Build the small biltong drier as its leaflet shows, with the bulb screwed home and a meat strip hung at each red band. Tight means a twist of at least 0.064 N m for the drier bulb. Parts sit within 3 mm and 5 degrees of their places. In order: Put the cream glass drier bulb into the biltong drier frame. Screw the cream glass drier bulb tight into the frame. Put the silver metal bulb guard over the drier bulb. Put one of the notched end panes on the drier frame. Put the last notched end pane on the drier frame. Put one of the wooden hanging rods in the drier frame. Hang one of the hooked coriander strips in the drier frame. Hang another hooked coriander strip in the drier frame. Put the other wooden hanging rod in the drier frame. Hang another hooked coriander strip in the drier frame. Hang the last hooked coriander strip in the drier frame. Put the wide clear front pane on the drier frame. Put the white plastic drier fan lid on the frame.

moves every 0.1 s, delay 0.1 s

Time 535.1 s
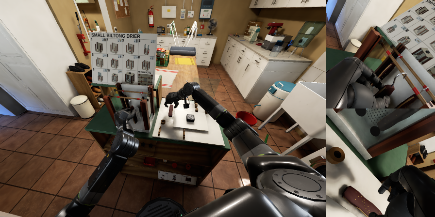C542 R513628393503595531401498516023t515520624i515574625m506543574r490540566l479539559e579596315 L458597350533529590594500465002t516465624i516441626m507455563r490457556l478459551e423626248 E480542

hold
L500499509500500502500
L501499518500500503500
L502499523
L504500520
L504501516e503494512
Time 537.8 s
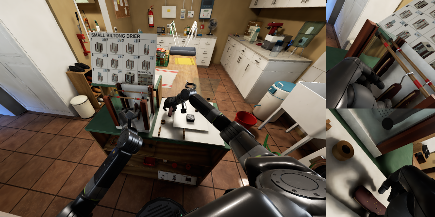C542 R510638394503595531401498516023t515520624i515574625m506543574r490540566l479539559e575599314 L459602352532530590594503465011t515471625i515435626m507456569r490458560l478461555e423627247 E480542

R494499500 L495499470m500499503r500502504l500500504
L497499481m500500502
Lr500500502l500499503
R499498499 Lr500500502
Lm499500502l501500501
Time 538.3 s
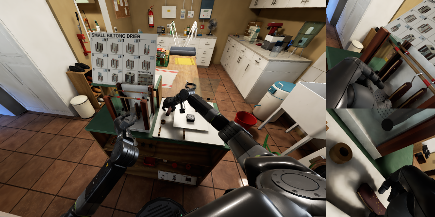C542 R509638394503595531401498516023t515520624i515574625m506543574r490540566l479539559e574599315 L458602345532530590594503465011t515471625i515435626m507456573r490460565l478461559e421628242 E480542

L499499499
hold
hold
R499498498 L498499498
hold
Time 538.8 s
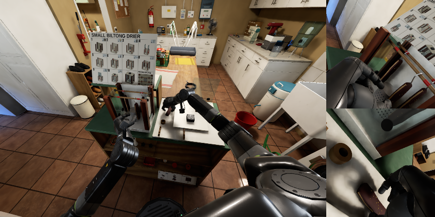C542 R509638394503595531401498516023t515520624i515574625m506543574r490540566l479539559e574599315 L458602345532530590594503465011t515471625i515435626m506456574r490460565l479461560e421628242 E480542

hold
hold
R499498499500501500500
R499498499500502500500
R499498499500503500500
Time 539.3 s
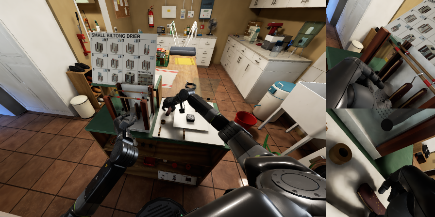C542 R508637394504595531401498517023t515520624i515574625m506543574r490540566l479539559e574599315 L458602345532530590594503465011t515471625i515435626m506456574r490460565l479461560e421628241 E480542

R500498499500503500500
R500498499500503500500
R500498499501503500500
R500499499501504500500
R500499499500504500500
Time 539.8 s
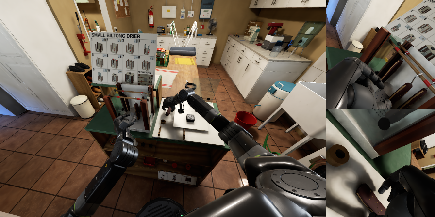C542 R509637394505595531402498521023t515520624i515574625m506543574r490540566l479539559e574600314 L458602345532530590594503465011t515471625i515435626m506456574r490460565l479461560e421628241 E480542

R499498499500503500500
R499498499500503500500
R499498499500503500500
R500499499500503500500
R500499499500503500500
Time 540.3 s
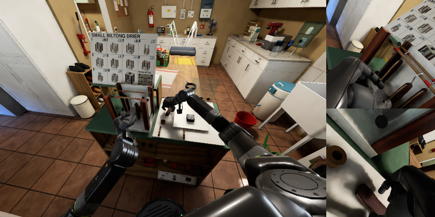C542 R509637394506595530404498527023t515520624i515574625m506543574r490540566l479539559e575600314 L458602345532530590594503465011t515471625i515435626m506456574r490460565l479461560e421628242 E480542

R500499499500503500500
R499498499500504500500
R499498499501504500500
R499498498501503500500
R500498498500503500500
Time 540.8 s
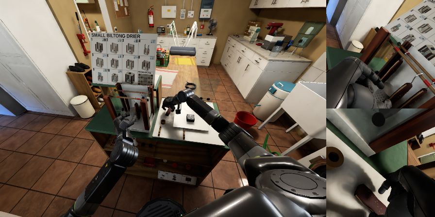C542 R509637394508595531406498533023t515520624i515574625m506543574r490540566l479539559e575601313 L458602345532530590594503465011t515471625i515435626m506456574r490460565l479461560e421628242 E480542

R500498499500503500500
R500499500500503500500
R499501499
R499503499
R499503498
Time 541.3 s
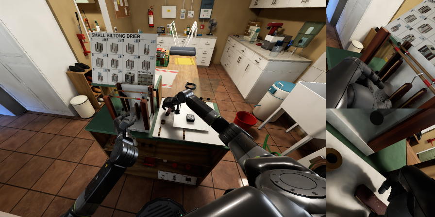C542 R509638394509595530407498536023t515520624i515574625m506543574r490540566l479539559e575601313 L458602345532530590594503465011t515471625i515435626m506456574r490460565l479461560e421628242 E480542

hold
hold
Rt501500500
hold
R500500499t502500500
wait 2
R500500499t501504500i500496500 Lt500504500i500496500
hold
Rt501504500
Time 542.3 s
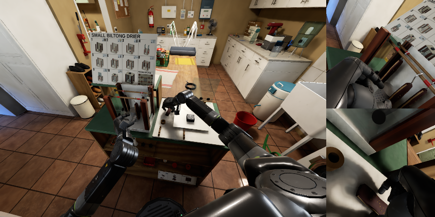C542 R509638394509595530407498536020t514522624i515571625m506543574r490540566l479539559e575601313 L458602345532529590594503465015t515474625i515432626m506456575r490460565l479461560e421628242 E480542

Rt501504500i500496500
Rt501504500
Rt501505500i500496500
Rt501505500i500496500
Rt501505500
Rt501501500i500499500
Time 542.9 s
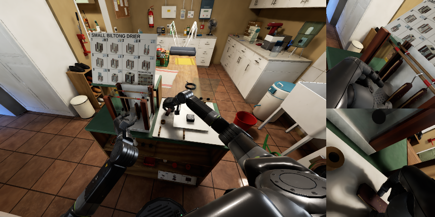C542 R509638394509595530407498536015t514525625i516566625m506543574r490540566l479539559e575601313 L458602345532529590594503465017t515475625i515431626m506456575r490460565l479461560e421628242 E480542

Rt501508498i500494498r500500499
Rt502515496i501488496m500500497r500500497l500500498
Rt503520494i503483494
Ri503484495m500500497r500500497l501500497
Rm500500497r500500497
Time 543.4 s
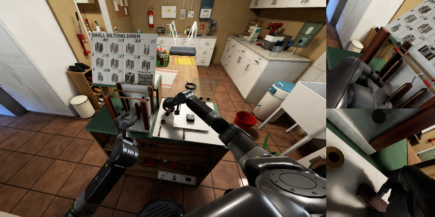C542 R509639395509595530407498536012t514527624i516565625m506544571r490540563l479539557e575601313 L458602345532530590594503465017t515475625i515431626m506456575r490460565l479461560e421628242 E480542

R499500499m500500497l501501498
Rm500500497r500500497l500500498
hold
Ri502483495m500500497r500501497l500500498
L505500497501500502500
Rm500500497r500501498l500501498 L516501493503501504500
L530504488507501508500
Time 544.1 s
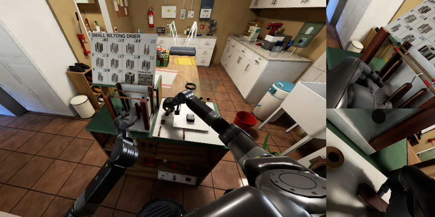C542 R509639395509595530407498536012t514527624i516565625m506544565r490541558l479540553e575601313 L459602344532529590594504465017t515475625i515431626m506456575r490460565l479461560e422628241 E480542

Rm500501498r500501498l500501498 L544507483510500511500e521509493
R499495499 L552510479513500515500e524508493
R499485499 L556511478515500518500e525507495
R499473499t502515496i501486495m500501499r499501499l500501500 L556514477516500521500e523505497
R499465498t502509498i500491497l500501500 L555515477517499523500e522503502
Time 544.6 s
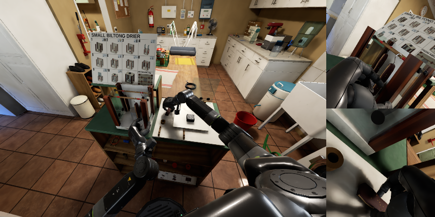C542 R509636394509595530407498536012t514527624i516565625m506545563r490542556l478541551e575600314 L481606336527519594589532468017t515475625i515431626m506456575r490460565l479461560e433632238 E480542

R499464491499499500500t502507499i500493498 L551516477518499525500
R498466479496497500500 L545516479519499527500
R497469465492496501500t500508499 L537517482518498528500
R495472452489497502500t500509498i501492498 L529517484518497529500
R493474445488500502500t500511497i501490497 L520518486517495529500
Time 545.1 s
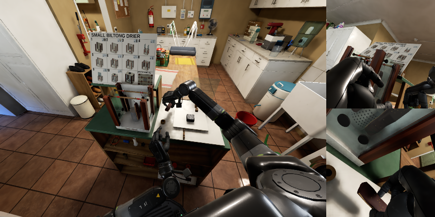C542 R508620386507597524406499533014t515526624i515565625m506545562r490543556l478542551e579596315 L502614327519501598567573486017t515475625i515431626m506456575r490460565l479461560e440632242 E480542

R492476443487504503500t501513497i502488497 L511518489516494529500
R489478443486508503500t501514496i502486496 L503517491515493528500
R485480442486512504500t501516495i503484495 L496517493514492529500
R481482443486516505500t501518495i503483495 L488517494513491529500
R476485444487520506500 L480517496512490529500
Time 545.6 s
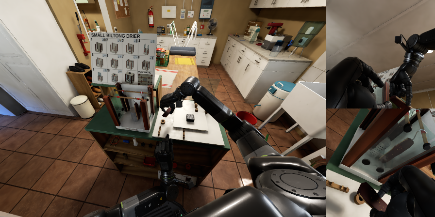C542 R503610358503600504410501543013t515527624i515565625m506545562r490543556l478542551e583597312 L505622322512483598525596513017t515475625i515431626m506456575r490460565l479461560e438630246 E480542

R471487447488523506500 L472516497511488528500
R464491449489526507500 L465515498510485527500
R458494455491528508500 L459514498509483526500
R452498461493530509500 L453512498508480525500
R447502469496530509500 L450509497507478523500
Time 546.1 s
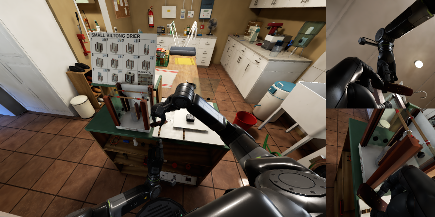C542 R487606335489599488434502575013t514527624i516565625m506545562r490543556l478542551e569605312 L490629321500470595476593529017t515475625i515431626m506456575r490460565l479461560e424628245 E480542

R443506477499528509500 L449505496505475520500
R441509485502524509500 L453500495503473516500
R441511491505521509500 L461495495502471512500
R449511496507516507500e458505494 L474491497501476507500
R460509500507511505500e472496501 L485488502501482503500
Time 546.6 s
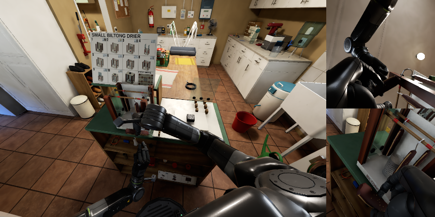C542 R461610327471596497470493595013t514527624i516565625m506545562r490543556l478542551e544612309 L468629319471461587441579516017t515475625i515431626m506456575r490460565l479461560e415627237 E480542

R475506502506506503500e486491506 L493490505500490501500
R489503502 L498494504500495500500
Rt502514496i502485495
Rt502509498i501491497
Rt501507499i500493498
